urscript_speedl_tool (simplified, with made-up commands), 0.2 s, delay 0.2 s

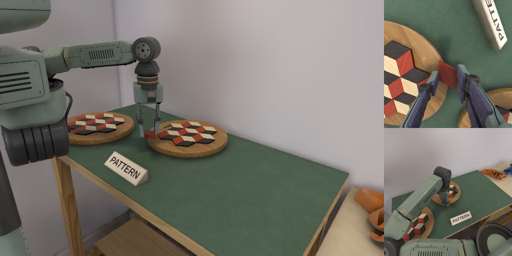R -129 337 795, -1 100 -1, -96 -1 -28, 33. Base. Camera 1270, 1 38 92, 100 -3 0

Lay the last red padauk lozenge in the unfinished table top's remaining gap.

speedl(in_tool([-0.090, -0.048, -0.001, -0.02, 0.02, 0.76]), a=5)
rq_move(201)
set_base([0.000, 0.000, 0.00])
